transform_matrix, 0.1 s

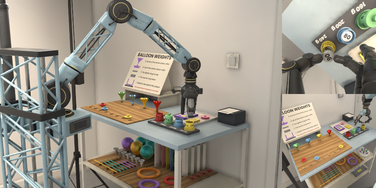R 579 -455 91, 0 0 -100, 84 55 0, 27, tips 0 -28 159, 30 95 176, 0 22 161, -30 99 175. Camera -1037 -1296 584, 79 57 -20, 58 -81 -1
matrix: -0.549 0.836 -0.003 0.579 0.836 0.549 0.002 -0.455 0.004 -0.001 -1.000 0.091; gripper: 0.027; thumb: 0.000 -0.028 0.159; index: 0.030 0.095 0.176; middle: 0.000 0.022 0.161; ring: -0.030 0.099 0.175

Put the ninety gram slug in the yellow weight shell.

matrix: -0.549 0.836 -0.003 0.579 0.836 0.549 0.001 -0.454 0.002 -0.002 -1.000 0.089; gripper: 0.012; thumb: 0.000 -0.020 0.154; middle: 0.000 0.009 0.155; ring: -0.030 0.100 0.175
